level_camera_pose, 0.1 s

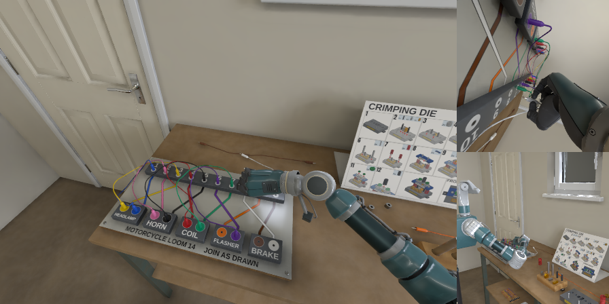R 53 491 396, -38 46 80, -91 -1 -42, 0, tips 16 35 106, 19 55 108, 7 45 63, -10 44 56, -22 42 50. Base. Camera 1431, 0 69 72, 100 0 0
R513623349462546580409499458000t500500500i500500500m500500500r500500500l500500500 B500500500

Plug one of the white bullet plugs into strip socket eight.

Rt501504499i501494497m500500501l501499501
